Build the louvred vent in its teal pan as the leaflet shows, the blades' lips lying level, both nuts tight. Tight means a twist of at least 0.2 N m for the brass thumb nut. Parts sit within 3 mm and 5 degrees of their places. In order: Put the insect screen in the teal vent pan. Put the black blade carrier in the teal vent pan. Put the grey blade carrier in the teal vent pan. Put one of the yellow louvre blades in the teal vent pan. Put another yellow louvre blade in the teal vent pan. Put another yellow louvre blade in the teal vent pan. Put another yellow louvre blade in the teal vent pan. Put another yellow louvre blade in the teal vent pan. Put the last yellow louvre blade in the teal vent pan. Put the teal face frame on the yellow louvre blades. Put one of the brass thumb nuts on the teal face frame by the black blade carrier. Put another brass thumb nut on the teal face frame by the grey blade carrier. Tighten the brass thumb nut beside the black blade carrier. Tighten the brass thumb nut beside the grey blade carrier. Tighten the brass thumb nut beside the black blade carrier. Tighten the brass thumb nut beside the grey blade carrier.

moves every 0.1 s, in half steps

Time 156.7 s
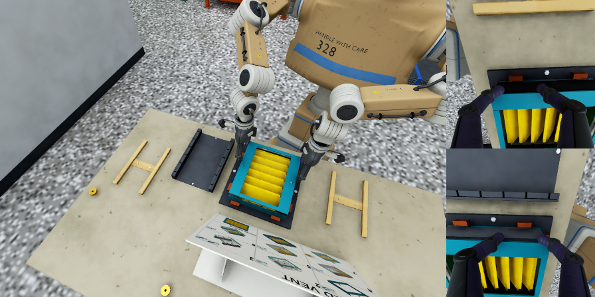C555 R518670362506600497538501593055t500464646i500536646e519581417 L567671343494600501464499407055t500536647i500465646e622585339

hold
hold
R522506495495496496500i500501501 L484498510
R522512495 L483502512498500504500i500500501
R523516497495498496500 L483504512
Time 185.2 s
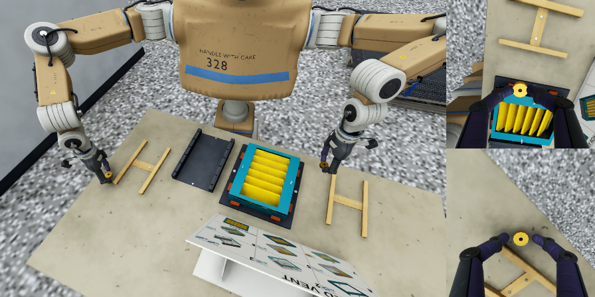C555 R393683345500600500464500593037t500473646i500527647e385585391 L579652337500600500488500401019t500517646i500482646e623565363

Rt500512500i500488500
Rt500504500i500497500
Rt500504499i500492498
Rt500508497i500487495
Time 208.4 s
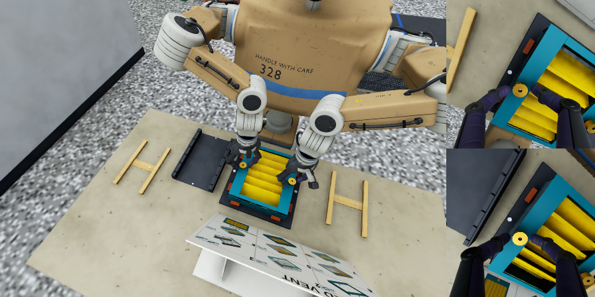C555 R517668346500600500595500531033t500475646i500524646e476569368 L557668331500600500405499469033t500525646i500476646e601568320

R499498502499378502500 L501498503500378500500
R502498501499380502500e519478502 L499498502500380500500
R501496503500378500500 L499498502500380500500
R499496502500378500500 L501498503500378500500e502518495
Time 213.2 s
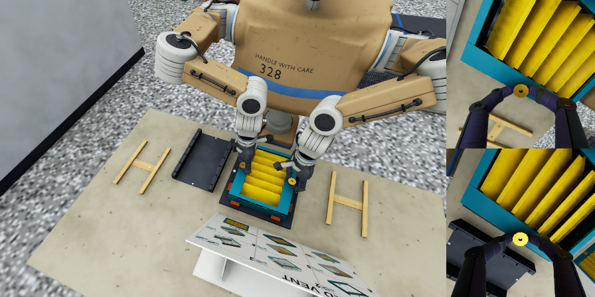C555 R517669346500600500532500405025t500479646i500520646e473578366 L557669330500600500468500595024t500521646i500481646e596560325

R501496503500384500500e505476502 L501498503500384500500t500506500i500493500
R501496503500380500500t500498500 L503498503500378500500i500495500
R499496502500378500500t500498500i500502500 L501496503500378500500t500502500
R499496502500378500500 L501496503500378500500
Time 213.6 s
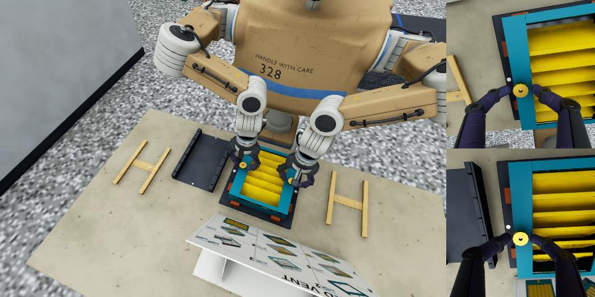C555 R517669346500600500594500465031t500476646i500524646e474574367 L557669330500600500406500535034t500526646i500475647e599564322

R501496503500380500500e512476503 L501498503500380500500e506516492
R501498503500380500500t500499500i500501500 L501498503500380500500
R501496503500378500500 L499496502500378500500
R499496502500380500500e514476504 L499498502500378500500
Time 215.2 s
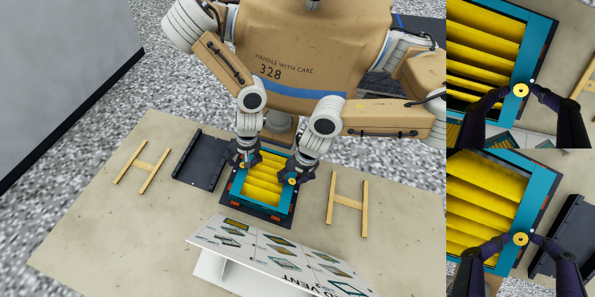C555 R517669346500600500400500492033t500475646i500525646e483560370 L557669331500600500600500508034t500525646i500475647e603575317

R501498503499380502500 L501498503500382500500
R499500502500388500500i500496500e495508498 L499498502500386500500t500495500i500505500e503514497
R499498502500428500500t500504500i500496500 L501498503500426500500t500495500i500505500
R499498502500472500500t500504500i500496500 Lt500499500i500501500
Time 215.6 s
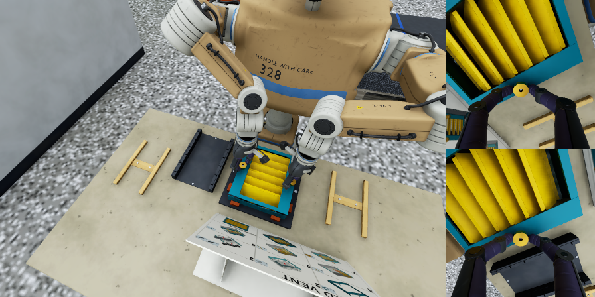C555 R517669346500600500425500433023t500480646i500520646e482561369 L557669331500600500574500567023t500520646i500481647e603577317

Ri500496500 L499498502500496500500t500496498i500505498
Rt500503499i500496499 L499498502t500492497i500511496
R499498502500510500500t500508496i500488495 L499498502500508500500t500487495i500518493
R499498502500550500500t500515493i500478490 L499496502500550500500t500479491i500529486
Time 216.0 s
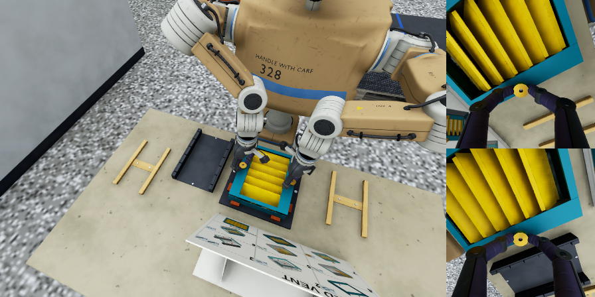C555 R517669346500600500422500438020t500482646i500518646e483561369 L557669331500600500578500562019t500519646i500483646e603578317

R501498503500594500500t500521490i500471485 L501496503500596500500t500473486i500536479
R501496503500618500500t500525488i500465481 L501496503499618502500t500472486i500537478e495482506
R501496503500622500500t500526486i500463478 L501496503500620500500t500474486i500536479
R501496503500622500500t500527486i500462478 L499496502500622500500t500475488i500535480
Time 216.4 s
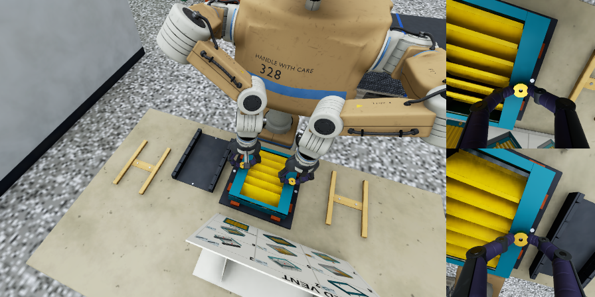C555 R517669346500600500402500518017t500483645i500517645e479565368 L557669331500600500598500482018t500518645i500484645e602574317

R501496503500622500500 L499496502500624500500
R500496504500620500500t500526487 L501496503500620500500t500476488i500534480e495480506
R500496504500620500500i500463479 L501496503498620499500
R501496503500620500500 L499494502497618501500
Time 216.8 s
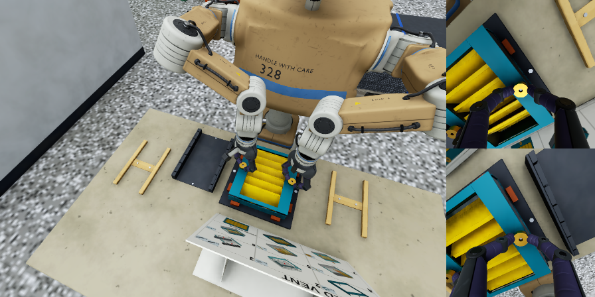C555 R517669346500600500452500588017t500483645i500517645e475571367 L557669331500600500547500412018t500518645i500483645e601571319

R501496503500624500500 L501496503500622500500e494480508
R501496503500620500500 L499496502500620500500
R501496503500620500500t500525488i500464480 L499496502500622500500
R501496503500620500500e496514498 L500496500500622500500e491478511
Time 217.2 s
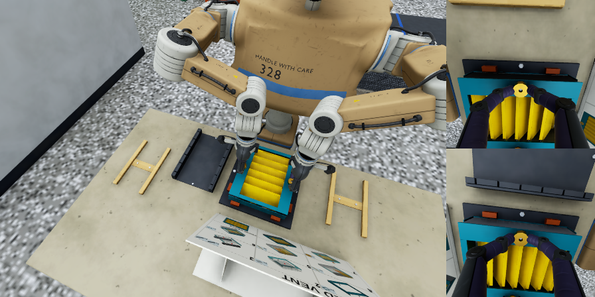C555 R517669346500600500538500592017t500483645i500517645e473576367 L557669331500600501461501408018t500518645i500483645e600567321

R501496503500620500500e500498500 L500496500499618502500
R501496503500622500500 L499494502497620501500
R501496503500622500500e504496500 L499496502497622501500t500475488i500536479
R501496503500622500500t500525488i500465481 L500496500500622500500
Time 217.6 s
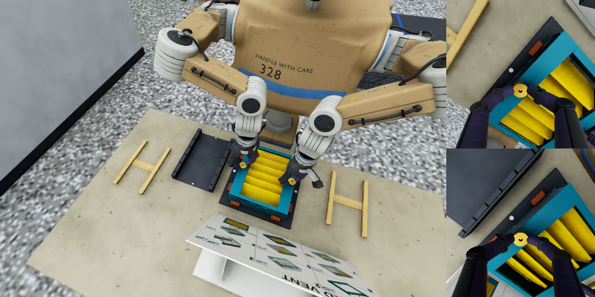C555 R517669346500600499596500527017t500483645i500517645e473576367 L557669331500600500404500473017t500517645i500483645e597562323

R501496503500620500500t500524488i500466481e500498500 L500494500500620500500
R502496501501620498500e500498500 L499496502499620502500e499496502
R502496501500620500500e503500499 L499496502499620502500
R501496503500620500500e500498500 L499496502500620500500e503504497
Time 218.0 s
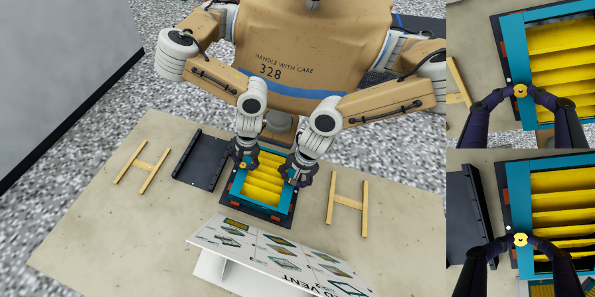C555 R517669346500600500582500443017t500483645i500517645e473576366 L557669331500600500418500557017t500517645i500483645e596560325

R499496502500622500500 L499496502500622500500
R499496502500622500500e494512499 L499496502500622500500t500476488i500535480e504506495
R499496502498614499500t500519492i500473487e500502500 L499496502499614502500t500482492i500527487
R499496502498570499500t500507498i500490497 L499496502500570500500t500493498i500510497
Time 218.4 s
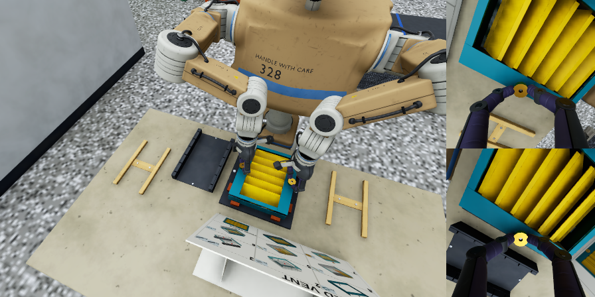C555 R517669346500600500512500401018t500483645i500517645e473577366 L557669331500600500488500599018t500518645i500483646e596561325

R501496503500524500500t500499500i500501500 L499496502500524500500t500501500i500499500
Rt500497500i500503500 Lt500503500i500497500
R499496502500490500500t500495500i500505500 L501496503500490500500t500504500i500495500
R499496502500450500500t500494500i500505500e504486502 L501496503500450500500
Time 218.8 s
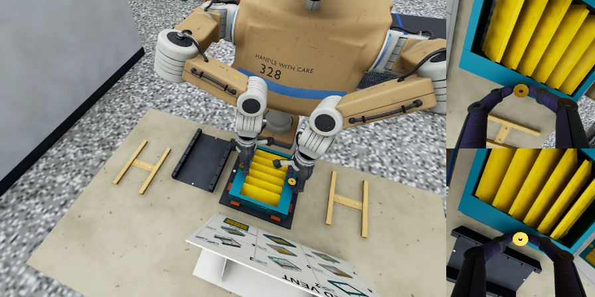C555 R517669346500600500515500401026t500478646i500521646e473577366 L557669330500600500485500599026t500522646i500479646e596560325

R501498503500408500500i500505500 L501496503500408500500
R501498503500386500500 L501498503500386500500t500502500i500497500
R501496503500382500500i500502500e510480502 L501498503500382500500t500502500
R501496503500380500500 L501496503500380500500
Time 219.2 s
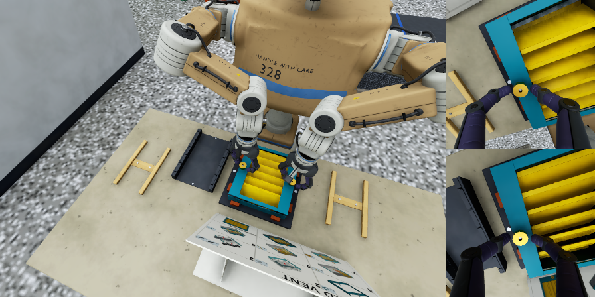C555 R517669346500600500583500445034t500475646i500525646e475573367 L557669330500600500416500555032t500524646i500476646e598564322

R501496503500378500500e509474504 L501496503500376500500t500501500
R501496503500380500500 L501498503500380500500
R499496502500378500500 L501498503500378500500t500501500
R501498503500376500500e514478504 L501498503500378500500
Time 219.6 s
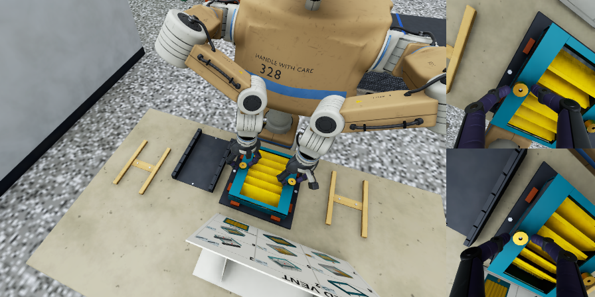C555 R517669346500600500595500530034t500475646i500525646e477568368 L557669331499600500405499470033t500525646i500476646e601568320

R501498503500378500500 L499498502500380500500
R499496502500378500500 L501498503501378498500e502514495
R498496504500380500500 L501498503501378498500
R498498504498380499500e519478506 L499496502500380500500
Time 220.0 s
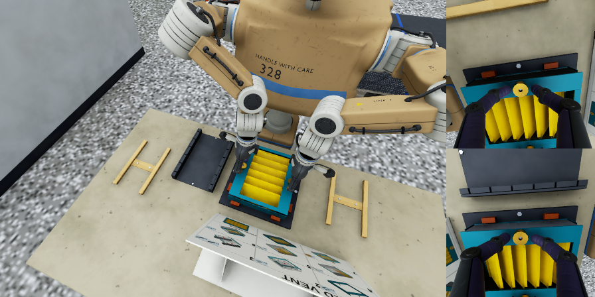C555 R517669346500600500536500593034t500475646i500525646e481563369 L557669331500600500465500406033t500526646i500476646e602572318

R501498503498380499500e512488503 L499496502498380499500
R501496503500380500500 L501498503500380500500
R501498503500378500500e501502498 L501498503500378500500
R501498503500378500500 L501498503500378500500e497502501
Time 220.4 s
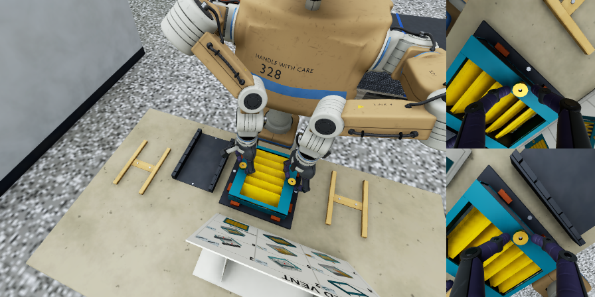C555 R517669346500600500450500586034t500475646i500525646e483561369 L557669330500600500550500414033t500526646i500476646e603576317

R499498502500380500500e496506498 L498498504500380500500
R499498502498378499500 L500498504500378500500e501506498
R499498502498380499500e495506498 L501498503500378500500e500496500
R499498502499380502500 L501498503500380500500
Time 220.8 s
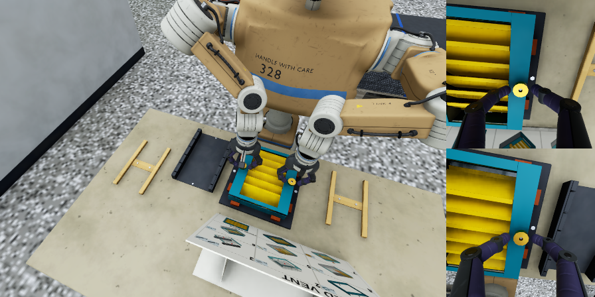C555 R517669346500600500401500515034t500475646i500525646e483561369 L557669331500600500599500486033t500526646i500476646e602575317

R499498502499380502500t500505500i500495500e496506498 L499498502500380500500t500495500i500505500e503510497
R501498503500378500500t500511500i500489500 L500498500502378501500t500497500i500503500e499500502
R500498504500386500500t500505500i500495500e496506498 L501498503500386500500t500488496i500518494
R501498503500428500500t500508498i500488497 L501498503500428500500t500496500i500504500
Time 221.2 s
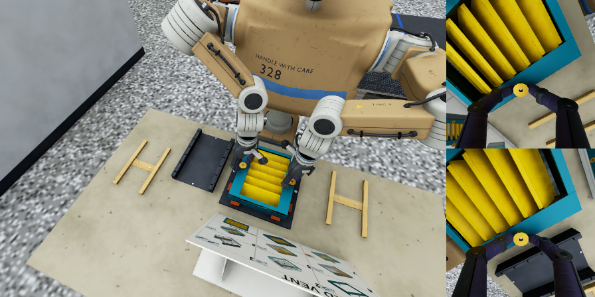C555 R517669346500600500422500437023t500481646i500520647e483561369 L557669331500600500577500563022t500520645i500481645e602576317

R499498502500474500500t500518491i500473487 Lt500501501i500499501
Rt500528484i500459475 Lt500490497i500517494
Rt500527485i500462477 Lt500477489i500534482
R501496503500508500500t500522490i500468484 L501498503500508500500t500470484i500542474
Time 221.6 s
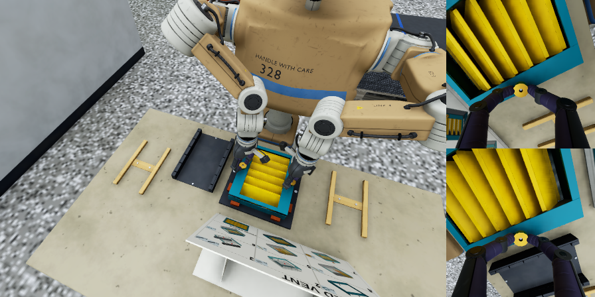C555 R517669346500600500425500434018t500483645i500517645e483561369 L557669330500600500575500566019t500519645i500483645e603577317

R501496503500550500500t500516494i500477490 L500496504499550502500i500540475
R499496502500596500500t500513495i500480492 L500496504497594501500t500471484i500541474e496484505
R499496502498618499500t500515494i500478490 L499496502498616499500t500471485
R501496503498620499500t500519492i500473487 L499496502500620500500e491476509
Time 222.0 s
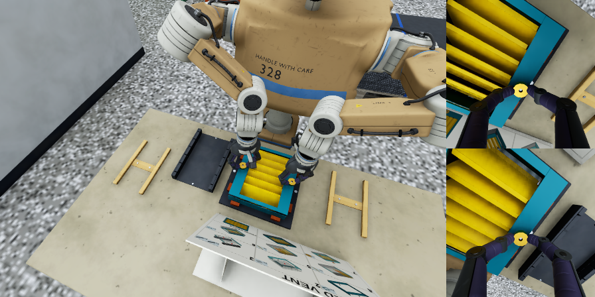C555 R517669346500600500400500496019t500482645i500517646e480564368 L557669331500600500600500505018t500518644i500484645e602574318

R501496503500622500500t500522490i500469484 L501496503500624500500
R501498503500620500500t500525488i500465481 L501496503500620500500
R501496503500620500500t500527486i500461477 L501496503498620499500
R501496503500620500500t500529484i500458474 L501496503498620499500e491480509
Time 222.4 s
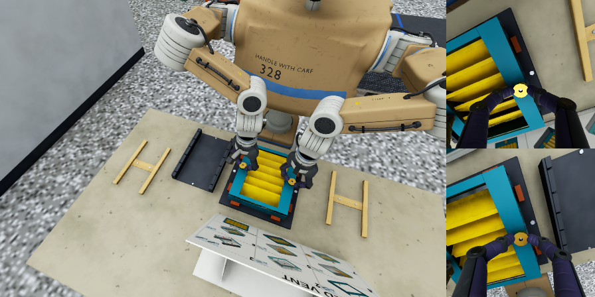C555 R517669346500600500434500576018t500483645i500517645e476569367 L557669331499600500566500425018t500518644i500483645e601570319

R501496503500620500500 L501496503500620500500
R501496503500620500500e490518498 L501496503500620500500
R501496503500620500500 L501496503498620499500
R501496503500620500500 L501496503498622499500e488480512
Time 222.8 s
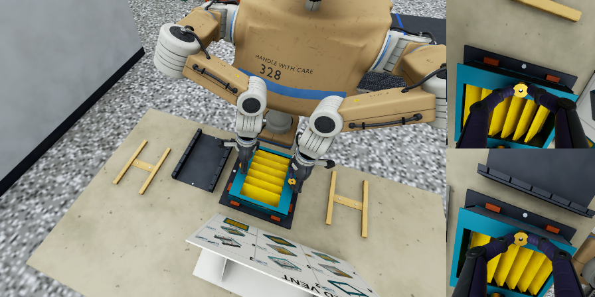C555 R517669346500600500517500599017t500483645i500517645e474574367 L557669331500600500483500401018t500518644i500483645e599566321

R501496503500622500500 L499496502500624500500
R501496503500622500500e498504499 L499496502500620500500
R501496503500624500500 L501496503499622502500
R501496503500620500500e500498500 L501496503497622501500
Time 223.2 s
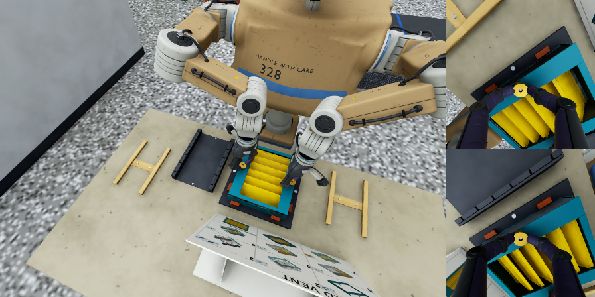C555 R517669346500600500587500549017t500483645i500517645e473577366 L557670331499600500413500451018t500518644i500483645e597562323

R501496503500620500500e500496500 L499496502498622499500e496494505
R501496503500624500500e500500500 L499496502500622500500
R501496503500622500500e500500500 L500496500500620500500e503502497
R501496503500620500500t500528486i500461477 L499496502499620502500
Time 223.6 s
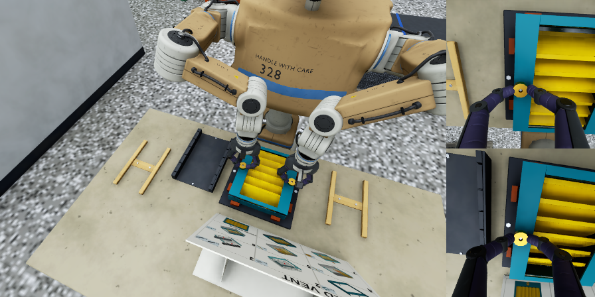C555 R517669346500600500593500463018t500483645i500517645e473576366 L557670331500600500407500538018t500517644i500483645e596561324

R501496503500620500500t500522490i500469484e500498500 L499496502500620500500e502502496
R501496503501624498500t500520491i500472486 L499496502500622500500
R501498503500622500500t500523489i500467483e496510500 L499496502500622500500e501502498
R501498503498614499500t500519491i500473487 L501496503500612500500t500478490i500533482e503504497
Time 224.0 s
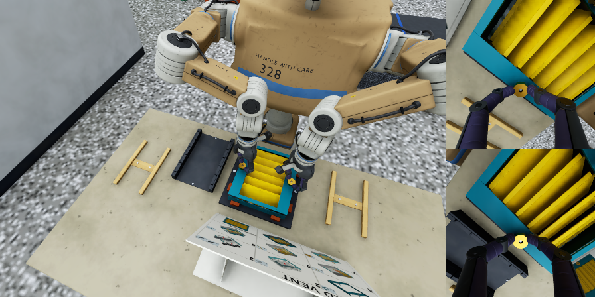C555 R518669347501600500530500405016t500484645i500516646e473578366 L557670331500600500471500596018t500518644i500483645e596561324

R496496500499574502500t500506498i500491497 L502496501500570500500t500492497i500512496
Rt500498500i500502500 L502496501500528500500t500501500i500499500
R488498501t500495500i500504500 L501496503t500503500i500497500
Rt500494500i500505500 Lt500503500i500496500
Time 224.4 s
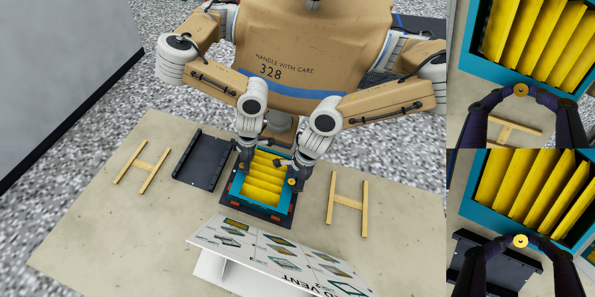C555 R517669346500600500508500400024t500480645i500520646e473579366 L557669331500600500492500600024t500521645i500481646e596561324

Rt500494500i500506500 L501498503500498500500
hold
Rt500498501i500503501 Lt500501500i500497500
R501496503500490500500 L501496503500490500500t500502501i500497501
